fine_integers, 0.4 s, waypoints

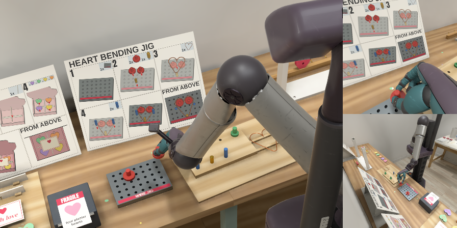R 489 385 93, 35 54 -76, 84 -55 0, 4, tips 15 33 124, 16 60 125, 6 44 73, -10 40 65, -21 39 58. Camera -531 434 1197, 72 -7 -69, -17 -98 -8
48944,38469,9313,-23520,-12662,-8641,355,1514,3328,12449,1573,5967,12539,632,4399,7303,-963,4026,6482,-2092,3930,5849

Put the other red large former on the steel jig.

47527,43795,7010,-22228,-14208,-8200,0,1527,3520,12399,1594,5808,12492,630,4386,7279,-967,4031,6466,-2066,3931,5841
